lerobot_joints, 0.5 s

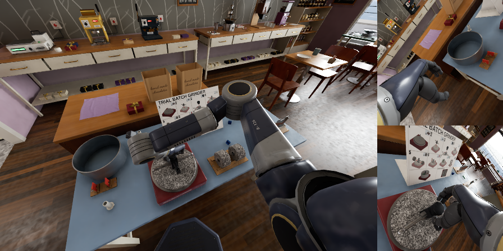R joints -1 93 -102 99 69 -108 142, 405 -7 200, 0 -1 -100, 71 -70 0, 45, tips 15 16 124, 24 77 125, 6 76 125, -10 42 58, -22 41 52. L joints 95 76 -57 68 90 -89 -45, 372 601 285, -2 -1 -100, -97 25 2, 52, tips 15 -14 125, 24 -80 125, 6 -80 125, -10 -40 66, -22 -39 60. Torso joints 631. Base. Camera 111 -14 692, 67 -15 -73, -21 -98 0
{"right_j1.pos": -0.9, "right_j2.pos": 92.8, "right_j3.pos": -101.7, "right_j4.pos": 98.9, "right_j5.pos": 69.2, "right_j6.pos": -108.3, "right_j7.pos": 142.5, "right_grip.pos": 47, "right_thumb_x.pos": 15.1, "right_thumb_y.pos": 16.2, "right_thumb_z.pos": 124.2, "right_index_x.pos": 24.3, "right_index_y.pos": 76.6, "right_index_z.pos": 124.8, "right_middle_x.pos": 6.1, "right_middle_y.pos": 76.5, "right_middle_z.pos": 125.4, "right_ring_x.pos": -9.7, "right_ring_y.pos": 41.9, "right_ring_z.pos": 58.1, "right_little_x.pos": -21.8, "right_little_y.pos": 40.7, "right_little_z.pos": 52.4, "left_j1.pos": 94.9, "left_j2.pos": 75.8, "left_j3.pos": -57.0, "left_j4.pos": 68.3, "left_j5.pos": 90.2, "left_j6.pos": -89.5, "left_j7.pos": -45.0, "left_grip.pos": 54, "left_thumb_x.pos": 15.4, "left_thumb_y.pos": -13.6, "left_thumb_z.pos": 124.5, "left_index_x.pos": 23.6, "left_index_y.pos": -80.2, "left_index_z.pos": 125.1, "left_middle_x.pos": 6.3, "left_middle_y.pos": -80.4, "left_middle_z.pos": 125.4, "left_ring_x.pos": -10.5, "left_ring_y.pos": -40.1, "left_ring_z.pos": 66.1, "left_little_x.pos": -21.6, "left_little_y.pos": -38.9, "left_little_z.pos": 60.2, "t1.pos": 630.6, "forward.pos": 0.0, "left.pos": 0.0, "turn_left.pos": 0.0}

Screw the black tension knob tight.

{"right_j1.pos": 4.3, "right_j2.pos": 98.7, "right_j3.pos": -106.6, "right_j4.pos": 108.3, "right_j5.pos": 63.9, "right_j6.pos": -94.4, "right_j7.pos": 129.3, "right_grip.pos": 49, "right_thumb_x.pos": 15.1, "right_thumb_y.pos": 15.7, "right_thumb_z.pos": 124.2, "right_index_x.pos": 23.4, "right_index_y.pos": 76.8, "right_index_z.pos": 125.8, "right_middle_x.pos": 6.1, "right_middle_y.pos": 77.1, "right_middle_z.pos": 125.4, "right_ring_x.pos": -9.7, "right_ring_y.pos": 39.2, "right_ring_z.pos": 64.2, "right_little_x.pos": -21.6, "right_little_y.pos": 38.9, "right_little_z.pos": 58.5, "left_j1.pos": 95.0, "left_j2.pos": 75.7, "left_j3.pos": -57.0, "left_j4.pos": 68.6, "left_j5.pos": 90.1, "left_j6.pos": -89.4, "left_j7.pos": -44.9, "left_grip.pos": 54, "left_thumb_x.pos": 15.4, "left_thumb_y.pos": -13.7, "left_thumb_z.pos": 124.5, "left_index_x.pos": 23.5, "left_index_y.pos": -80.0, "left_index_z.pos": 125.1, "left_middle_x.pos": 6.5, "left_middle_y.pos": -80.7, "left_middle_z.pos": 125.3, "left_ring_x.pos": -10.5, "left_ring_y.pos": -40.2, "left_ring_z.pos": 66.0, "left_little_x.pos": -21.1, "left_little_y.pos": -38.2, "left_little_z.pos": 59.7, "t1.pos": 631.7, "forward.pos": 0.0, "left.pos": 0.1, "turn_left.pos": 0.0}
